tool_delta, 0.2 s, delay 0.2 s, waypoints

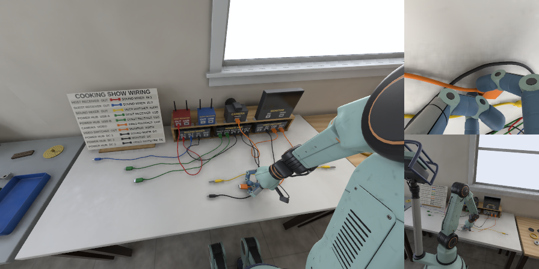R 215 597 259, -39 92 3, -92 -39 5, 22, tips 0 28 102, 12 7 132, -13 8 133. Base. Head -8 45. Camera 596, 0 71 71, 100 0 0

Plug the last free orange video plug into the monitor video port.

R500502501500500500499t500500498i501501500m499500499 B500500500 E500500
